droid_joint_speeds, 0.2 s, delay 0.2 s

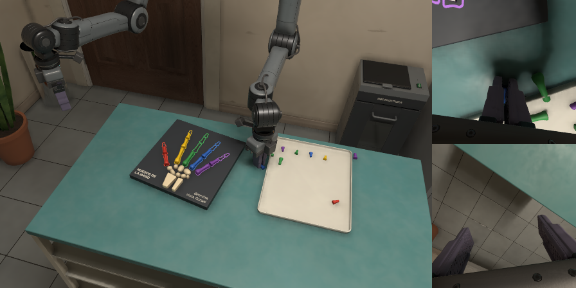R joints 29 3 0 79 9 -108 22, 583 -277 187, 0 1 -100, 52 85 0, 94. L joints -9 -2 10 98 28 -89 34, 362 335 14, 1 0 -100, -95 31 -1, 9. Torso joints 574. Base. Camera 1099 608 892, -60 -36 -72, -51 86 0

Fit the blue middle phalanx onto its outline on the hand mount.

[0.00, 0.00, 0.00, 0.00, 0.00, 0.00, 0.00, 0.00, -0.04, 0.11, -0.10, 0.21, 0.03, -0.21, 0.05, 1.00, 0.000, 0.000, 0.000, 0.00]
